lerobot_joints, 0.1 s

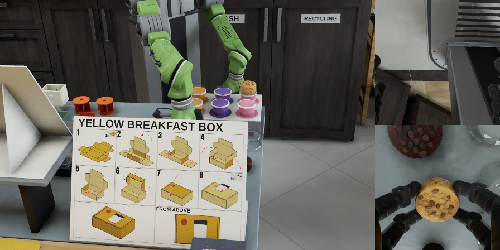R joints 20 11 48 34 149 110 -10, 569 -350 821, 6 6 -100, -70 71 0, 35, tips 18 -26 146, 18 25 146, -18 25 146, -18 -26 146. L joints -8 -38 -1 98 157 87 -108, 77 189 598, -25 0 -97, 0 -100 0, 126, tips 18 74 147, 18 -74 147, -18 -74 147, -18 74 147. Torso joints 729. Base. Camera 1596 -1004 1604, -73 47 -50, 56 83 -5
{"right_j1.pos": 19.5, "right_j2.pos": 10.8, "right_j3.pos": 47.8, "right_j4.pos": 34.4, "right_j5.pos": 148.9, "right_j6.pos": 110.3, "right_j7.pos": -9.9, "right_grip.pos": 27, "right_thumb_x.pos": 18.4, "right_thumb_y.pos": -25.6, "right_thumb_z.pos": 146.0, "right_index_x.pos": 18.4, "right_index_y.pos": 25.0, "right_index_z.pos": 145.9, "right_middle_x.pos": -18.4, "right_middle_y.pos": 25.0, "right_middle_z.pos": 145.8, "right_ring_x.pos": -18.4, "right_ring_y.pos": -25.8, "right_ring_z.pos": 145.8, "left_j1.pos": -8.0, "left_j2.pos": -38.2, "left_j3.pos": -1.2, "left_j4.pos": 98.3, "left_j5.pos": 156.7, "left_j6.pos": 87.2, "left_j7.pos": -108.1, "left_grip.pos": 100, "left_thumb_x.pos": 18.4, "left_thumb_y.pos": 74.0, "left_thumb_z.pos": 146.6, "left_index_x.pos": 18.4, "left_index_y.pos": -74.1, "left_index_z.pos": 146.5, "left_middle_x.pos": -18.4, "left_middle_y.pos": -74.1, "left_middle_z.pos": 146.5, "left_ring_x.pos": -18.4, "left_ring_y.pos": 74.1, "left_ring_z.pos": 146.5, "t1.pos": 729.0, "forward.pos": 0.0, "left.pos": 0.0, "turn_left.pos": 0.0}

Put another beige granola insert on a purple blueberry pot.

{"right_j1.pos": 17.6, "right_j2.pos": 3.0, "right_j3.pos": 56.9, "right_j4.pos": 39.7, "right_j5.pos": 143.8, "right_j6.pos": 119.3, "right_j7.pos": -5.2, "right_grip.pos": 16, "right_thumb_x.pos": 18.2, "right_thumb_y.pos": -16.9, "right_thumb_z.pos": 143.8, "right_index_x.pos": 18.4, "right_index_y.pos": 11.9, "right_index_z.pos": 142.0, "right_middle_x.pos": -18.4, "right_middle_y.pos": 11.6, "right_middle_z.pos": 142.0, "right_ring_x.pos": -18.4, "right_ring_y.pos": -12.3, "right_ring_z.pos": 142.3, "left_j1.pos": -8.0, "left_j2.pos": -38.2, "left_j3.pos": -1.3, "left_j4.pos": 98.4, "left_j5.pos": 156.7, "left_j6.pos": 87.1, "left_j7.pos": -108.1, "left_grip.pos": 100, "left_thumb_x.pos": 18.4, "left_thumb_y.pos": 74.0, "left_thumb_z.pos": 146.6, "left_index_x.pos": 18.4, "left_index_y.pos": -74.1, "left_index_z.pos": 146.5, "left_middle_x.pos": -18.4, "left_middle_y.pos": -74.1, "left_middle_z.pos": 146.5, "left_ring_x.pos": -18.4, "left_ring_y.pos": 74.1, "left_ring_z.pos": 146.5, "t1.pos": 729.0, "forward.pos": 0.0, "left.pos": 0.0, "turn_left.pos": 0.0}
